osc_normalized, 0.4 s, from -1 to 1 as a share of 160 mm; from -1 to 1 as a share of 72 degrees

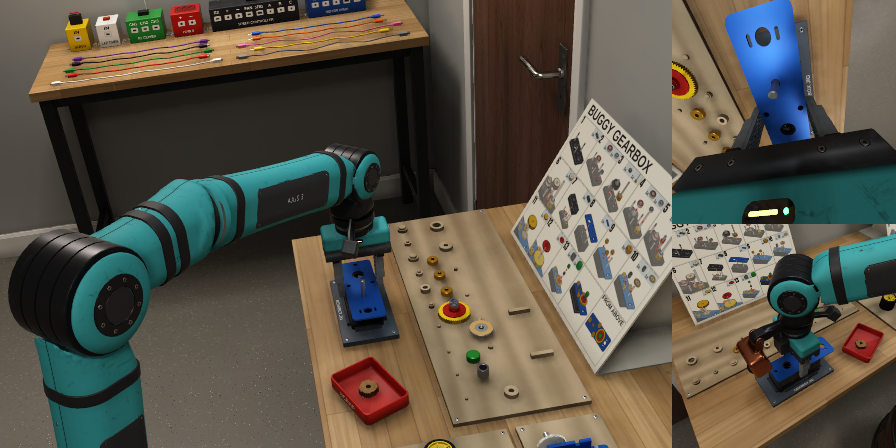R 667 -116 57, 0 0 -100, -50 87 0, 56. Camera -427 -597 928, 77 36 -53, 37 -93 -10

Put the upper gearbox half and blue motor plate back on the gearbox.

[-0.004, 0.000, -0.061, 0.000, 0.000, 0.000, 0.17]
